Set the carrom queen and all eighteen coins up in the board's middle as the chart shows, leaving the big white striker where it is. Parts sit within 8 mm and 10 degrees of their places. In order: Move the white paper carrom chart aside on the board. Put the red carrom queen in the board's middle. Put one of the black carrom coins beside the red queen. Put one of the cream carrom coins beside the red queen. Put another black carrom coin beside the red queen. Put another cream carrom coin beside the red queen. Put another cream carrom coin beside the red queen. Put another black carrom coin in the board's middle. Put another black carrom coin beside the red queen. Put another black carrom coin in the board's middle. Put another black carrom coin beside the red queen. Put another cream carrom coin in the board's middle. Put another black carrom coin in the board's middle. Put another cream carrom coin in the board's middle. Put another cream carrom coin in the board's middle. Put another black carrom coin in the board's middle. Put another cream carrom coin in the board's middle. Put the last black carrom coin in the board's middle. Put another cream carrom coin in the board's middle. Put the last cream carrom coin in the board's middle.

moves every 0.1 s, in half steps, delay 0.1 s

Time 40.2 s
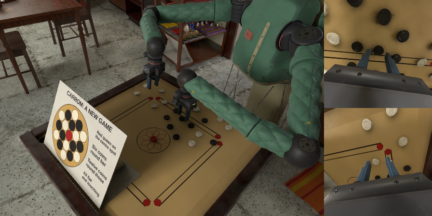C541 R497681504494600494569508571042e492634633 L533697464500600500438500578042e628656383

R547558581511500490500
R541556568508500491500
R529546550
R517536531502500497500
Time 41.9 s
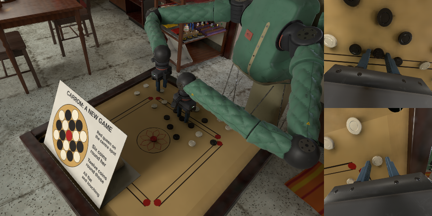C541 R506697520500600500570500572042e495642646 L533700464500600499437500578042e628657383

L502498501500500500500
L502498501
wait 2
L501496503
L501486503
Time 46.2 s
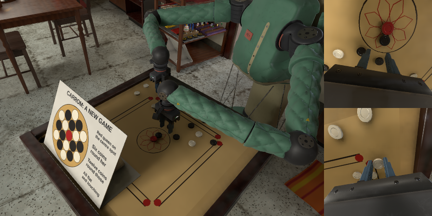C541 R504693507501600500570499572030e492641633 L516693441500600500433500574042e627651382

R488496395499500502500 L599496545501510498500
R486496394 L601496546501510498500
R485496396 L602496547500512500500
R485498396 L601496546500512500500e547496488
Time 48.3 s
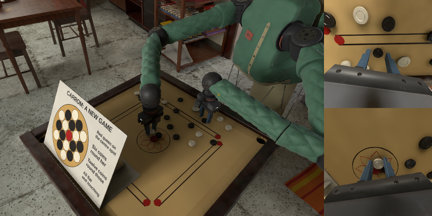C541 R495698439500600500570500572030e502641565 L559698460500600500448500585042e651652376

R503510499 L499510502
R504504500 L499504502
R504500500 L502500501
hold
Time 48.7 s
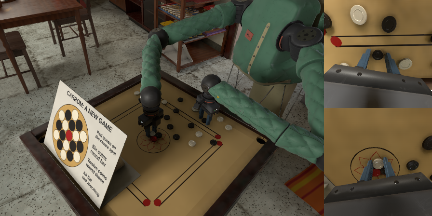C541 R495700438500600500570500572030e502641565 L559700460500600500448500585042e651653376

L501498503
R502498501500500500514 L499498502500500500481
R501498503500500500512
hold
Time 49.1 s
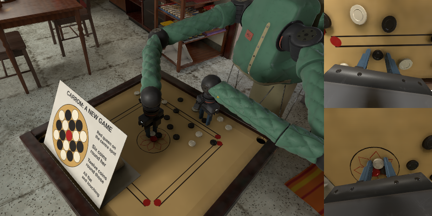C541 R495700438500600500570500572044e502641565 L559700460500600500448500585030e651653376

hold
R501496503 L501494503
R501486503 L501484503500500500493
R499474506500502500500 L501474503
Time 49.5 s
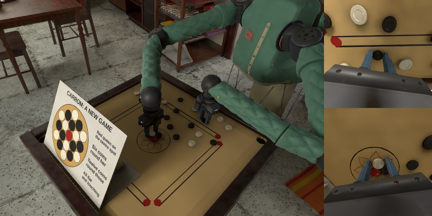C541 R495700438500600500570500572042e502641565 L559699460500600500448500585030e651653376

R503466518500510500500 L501468503
R508468533500520500500 L499470502
R515476553500528500500 L496476500
R520482572500534500500 L490482497498502499500
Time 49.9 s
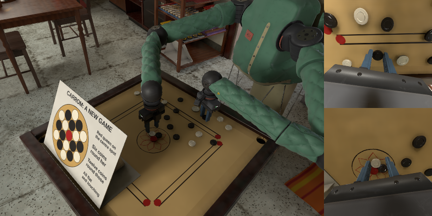C541 R497694446500600500580500560042e499639571 L558694460500600500448500585030e650651375

R525488587500536500500 L484490495498504499500
R530494599500536500500 L476494493500504500500e486496501
R532498603500536500500 L468498488500506500500
R531498604501536498500 L458498484499508502500
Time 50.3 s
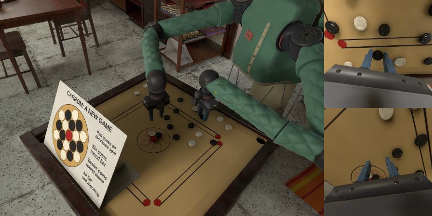C541 R502693463499600500591501541042e495642589 L554693458500600500450500587030e647650376

R529498603501536498500 L445498479499510502500
R530500602501536498500 L432496474499510502500
R526504592501536498500 L419496468500508500500
R524508582501536498500 L407496465500508500500
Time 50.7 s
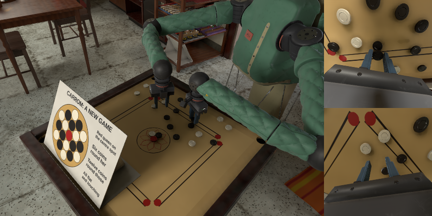C541 R507693483500600500599500516042e492644608 L540693452500600500456500590030e640651377

R519512562500532500500 L400498461499508502500e438502519
R516514544500526500500 L398496460499510502500e434498521
R510508527500518500500 L396496459499510502500e430498524
R505504515 L400498461499508502500
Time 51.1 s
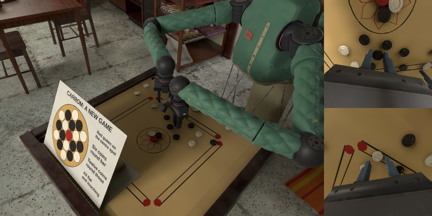C541 R510696493500600500600500497042e493647617 L519693444501600501462500593030e627650381

R503500507501502498500 L401496460499508502500
L400496461499510502500
L408502464497510501500
L418508470497508501500
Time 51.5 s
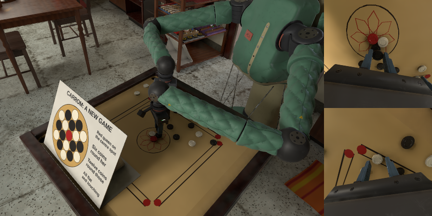C541 R510697493500600500600500496042e493647618 L499694436501600501468500595030e614650387

L435512476499508502500
L456512483499506502500e464502521
L477506491499504502500
L489500496
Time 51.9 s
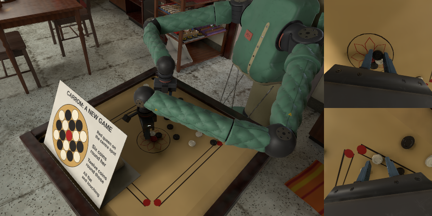C541 R511697493500600500600500496042e493647618 L488697431500600500473500596030e608650390

hold
L499498502
hold
hold
R500504504 L503504502
